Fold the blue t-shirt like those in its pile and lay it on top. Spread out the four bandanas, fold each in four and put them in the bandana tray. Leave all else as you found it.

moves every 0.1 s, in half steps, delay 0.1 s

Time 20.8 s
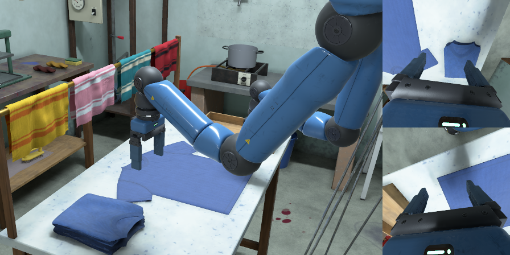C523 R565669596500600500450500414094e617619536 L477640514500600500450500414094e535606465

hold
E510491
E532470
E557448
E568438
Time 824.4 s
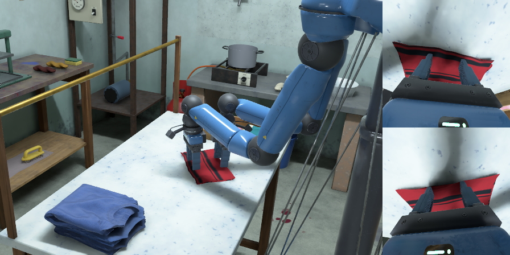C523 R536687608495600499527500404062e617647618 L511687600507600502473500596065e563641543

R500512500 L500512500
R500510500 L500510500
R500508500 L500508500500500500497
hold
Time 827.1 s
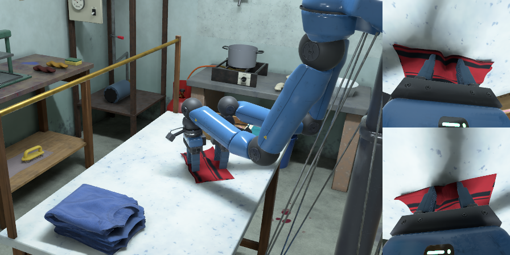C523 R536689608495600499527500404051e617647619 L511689600507600502473500596052e563641543

hold
R501508502499500498496 L500508500500500500496
hold
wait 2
R500508500500500500496 L500508500501500497495
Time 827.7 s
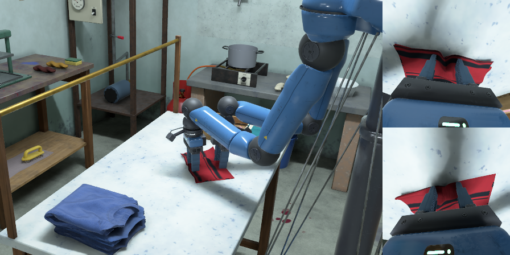C523 R536689608495600498527500404047e617647619 L511689600506600502473500596048e563641543

hold
hold
hold
R501508502500500500496 L500508500500500500496
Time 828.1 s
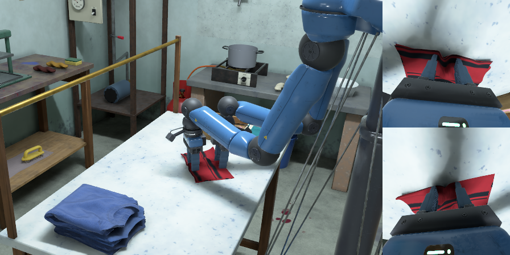C523 R536689608495600499527500404044e617647618 L511689600507600502473500596043e563641543

hold
hold
hold
R501508502501500497495 L500508500501500497496
hold
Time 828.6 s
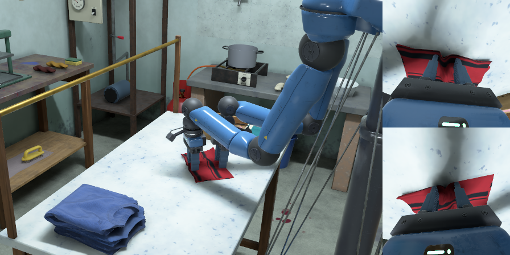C523 R536689608494600498527500404040e617647619 L511689600507600502473500596039e563641543

hold
L500508500500500500500
hold
hold
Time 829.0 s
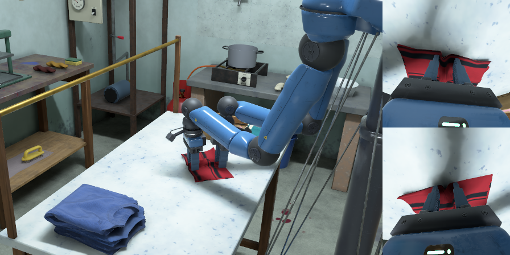C523 R536689608495600499527500404035e617647618 L511689600507600502473500596036e563641543

hold
hold
R500508500500500500496 L500508500499500498496
hold
L500508500502500499496
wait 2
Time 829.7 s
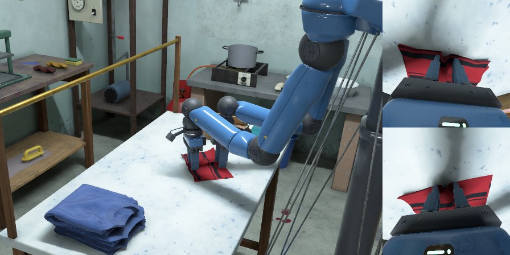C523 R536689608495600499527500404032e617647618 L511689600507600503473499596032e563641543

hold
R501508502500500500496 L500508500499500498496
hold
L499508498500500500495
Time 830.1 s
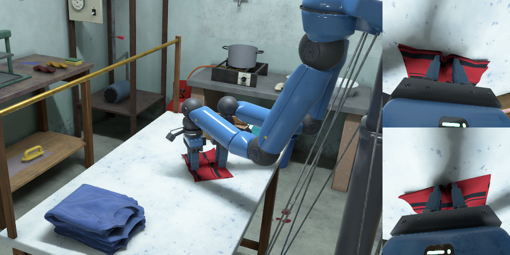C523 R536689608495600499527500404028e617647618 L511689600507600502473500596032e563641543

hold
hold
hold
hold
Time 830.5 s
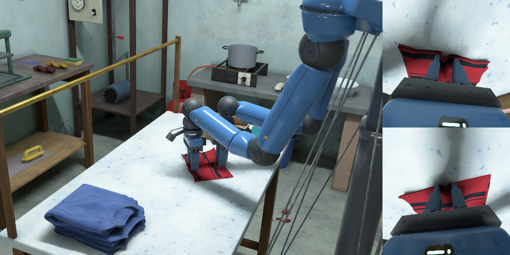C523 R536689608495600499527500404028e617647619 L511689600507600502473500596032e563641543

L500508500
R501508502500502500495 L500508500499500498496
hold
hold
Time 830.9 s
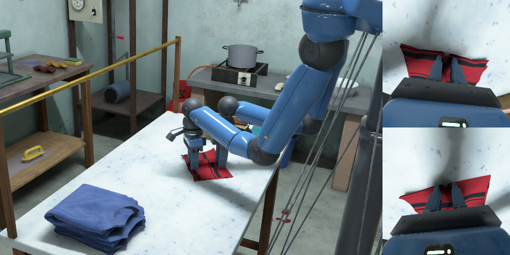C523 R536689608495600499527500404028e617647619 L511689600507600502473500596023e563641543

hold
hold
hold
R501508502501500497496 L500508500502500499496
hold
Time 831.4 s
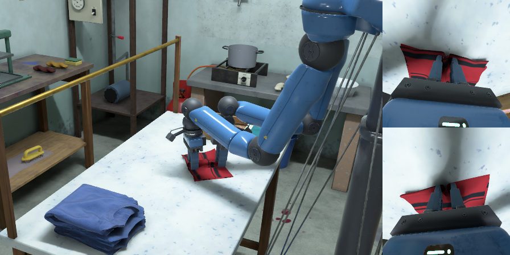C523 R536689608494600498527500404024e617647619 L511689600507600502473500596023e563641543

R501508502500500500500
hold
hold
L500508500
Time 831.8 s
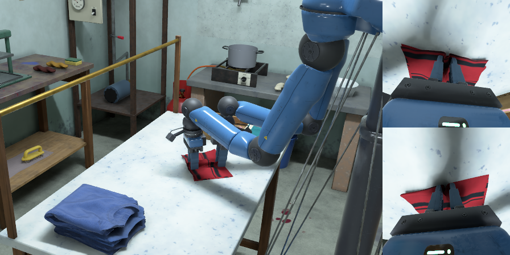C523 R536689608495600498527500404020e617647619 L511689600507600503473499596020e563641543

R501508502502500499495 L500508500499500498496
hold
R501508502499500498500
hold
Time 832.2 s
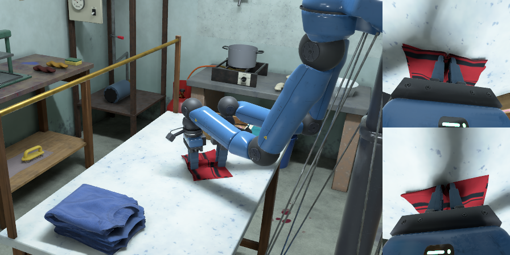C523 R536689608495600499527500404020e617647618 L511689600507600502473500596016e563641543

hold
hold
R501508502500500500496 L500508500500500500495
hold
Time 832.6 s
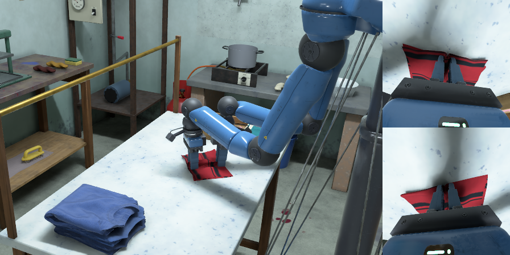C523 R536689608495600498527500404012e617647619 L511689600507600502473500596016e563641543

hold
hold
hold
hold
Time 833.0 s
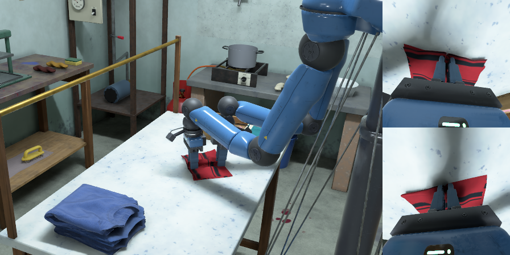C523 R536689608495600498527500404012e617647619 L511689600507600502473500596011e563641543

R501508502502500499497 L500508500499500498497
R501508502502500499497
R501508502499500498497
R501508502499500498497
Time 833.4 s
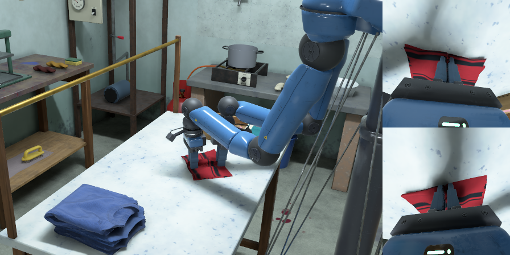C523 R536689608495600499527500404010e617647618 L511689600507600502473500596008e563641543

hold
hold
R501508502500500500497 L500508500502500499497
hold
R501508502500500500504
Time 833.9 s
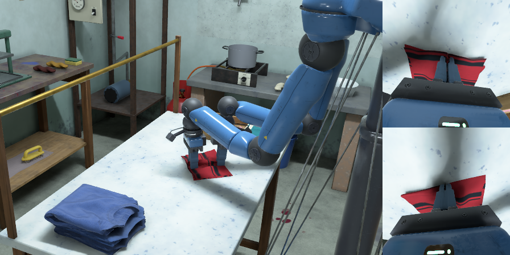C523 R536689608495600498527500404003e617647619 L511689600507600502473500596008e563641543

hold
hold
hold
R501508502501500497495
hold
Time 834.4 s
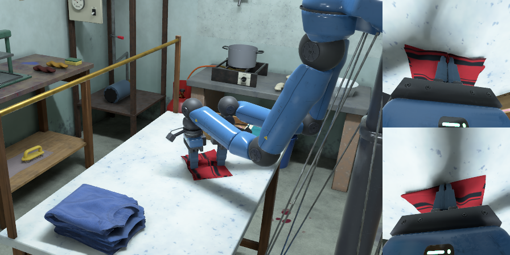C523 R536689608494600498527500404004e617647619 L511689600507600503473499596006e563641543

hold
R500508500500500500500
hold
R501508502
